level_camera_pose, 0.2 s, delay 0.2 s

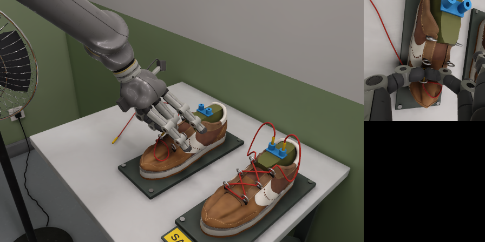R -28 460 676, 46 89 6, 68 -30 -67, 0, tips 0 -12 158, 30 98 175, 0 9 160, -30 94 176. Camera 551, 1 54 84, 100 -3 0
R493615419546589506568470433000t500500500i500500500m500500500r500500500

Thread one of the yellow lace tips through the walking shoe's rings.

R495611420548584524563486424000t500515490m500477483
